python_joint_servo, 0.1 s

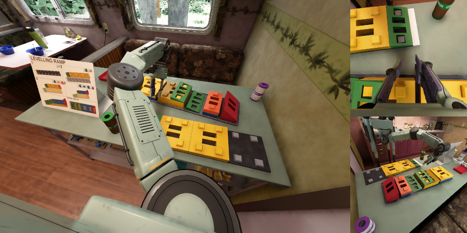R joints -48 108 109 56 -114 -115 4, 722 255 110, -50 6 -87, 13 99 -1, 32. Torso joints 618. Base. Head 14 50. Camera 231 19 544, 62 15 -77, 24 -97 0
arm.servo_j([-0.837, 1.886, 1.899, 0.982, -1.988, -2.011, 0.064])
arm.gripper.move(0.032)
torso.move(0.618)
base.move(0.000, 0.000, 0.000)
head.move(0.243, 0.873)

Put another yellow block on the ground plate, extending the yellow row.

arm.servo_j([-0.800, 1.887, 1.902, 0.946, -1.898, -1.997, 0.246])
